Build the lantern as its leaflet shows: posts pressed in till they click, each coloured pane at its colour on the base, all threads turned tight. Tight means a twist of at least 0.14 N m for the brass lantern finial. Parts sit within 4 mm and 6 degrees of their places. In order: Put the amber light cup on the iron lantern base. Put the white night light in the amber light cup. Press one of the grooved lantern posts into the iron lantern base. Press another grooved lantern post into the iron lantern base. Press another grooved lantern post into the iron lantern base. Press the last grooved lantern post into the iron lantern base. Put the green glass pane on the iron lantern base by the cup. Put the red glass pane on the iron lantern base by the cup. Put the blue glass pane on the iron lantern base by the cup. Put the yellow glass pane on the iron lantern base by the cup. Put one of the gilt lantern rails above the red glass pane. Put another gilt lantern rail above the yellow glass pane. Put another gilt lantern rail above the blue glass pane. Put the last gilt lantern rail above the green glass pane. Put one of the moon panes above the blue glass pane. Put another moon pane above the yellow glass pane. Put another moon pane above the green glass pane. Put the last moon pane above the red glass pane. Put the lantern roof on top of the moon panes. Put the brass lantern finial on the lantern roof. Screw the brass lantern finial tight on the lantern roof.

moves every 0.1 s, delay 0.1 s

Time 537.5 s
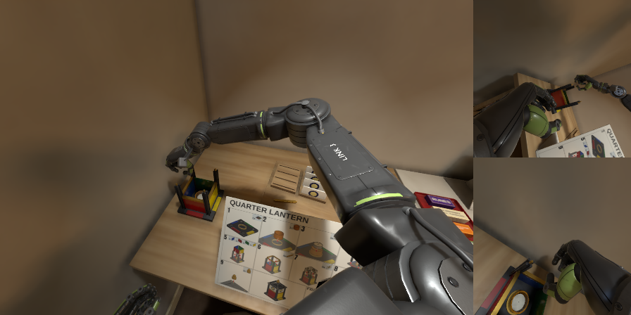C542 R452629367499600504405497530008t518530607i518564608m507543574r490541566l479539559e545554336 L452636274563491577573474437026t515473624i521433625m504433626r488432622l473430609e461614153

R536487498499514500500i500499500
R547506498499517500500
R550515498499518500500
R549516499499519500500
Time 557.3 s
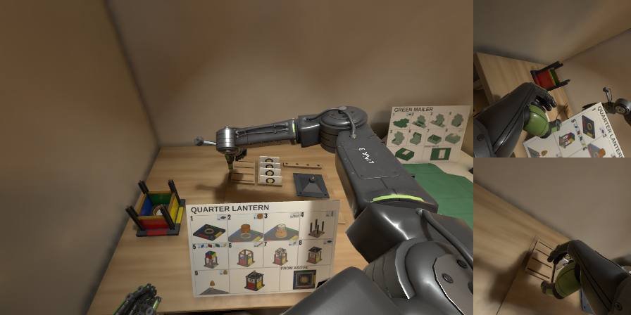C542 R504632383504600501521498598039t515519624i524571625m506575625r490540566l478539559e563560335 L452635274563491577573474437026t515473624i521433625m504433626r488432622l473430609e460614153

R551513505499495501500t500509500i500496500m500495500e545502485
R551512506499496501500t500503500i500498500m500495500e542502483
R551513505499496501500t500503500m500498500e540501481
R549513505500496501500t500502499i499498499m500497499e535501481
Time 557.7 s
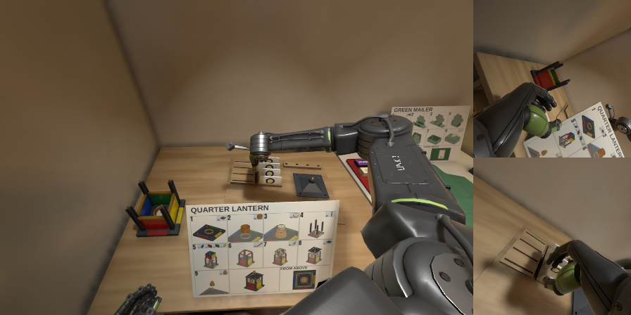C542 R526639385502600500515500599024t515527624i524565625m506566625r490540566l478539559e583561328 L452636274563491577573474437026t515473624i521433625m504433626r488432622l473430609e460614153

R542513504500497501500t500502500i500499500m500499500
R532514503500497501500t500503499i500498499m500498499
R518515502t500507498i500496499m500497499r500500497l501500498
R507513501t499500500i500501500m500501500r500500501l501500500
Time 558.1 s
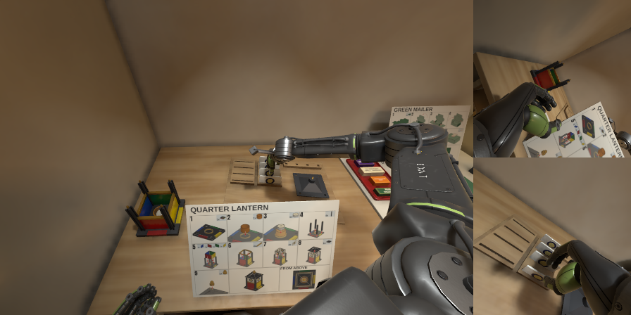C542 R543645387500600500510500600019t515530624i524563625m506564625r490540566l478539559e595562321 L452635274563491577573474437026t515473624i521433625m504433626r488432622l473430609e460614153

R501508500t500498501i500502501r500500501
hold
Rl500500501
hold
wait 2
